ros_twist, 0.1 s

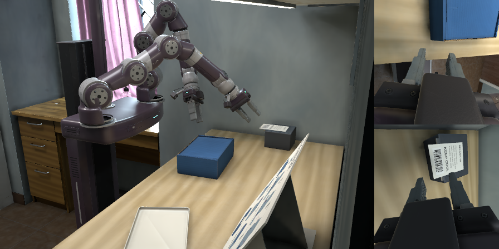R 520 277 127, 62 26 -74, 77 0 64, 45. L 309 148 127, 35 -45 -82, -14 -89 43, 40. Base. Camera 870 -1135 535, -41 86 -30, 91 42 -2

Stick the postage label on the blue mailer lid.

right_twist: {linear: {x: 0.026, y: 0.055, z: -0.004}, angular: {x: 0.05, y: -0.08, z: 0.02}}
right_gripper: {position: 0.045}
left_twist: {linear: {x: 0.000, y: 0.000, z: 0.000}, angular: {x: 0.00, y: 0.00, z: 0.00}}
left_gripper: {position: 0.040}
cmd_vel: {linear: {x: 0.000, y: 0.000}, angular: {z: 0.00}}
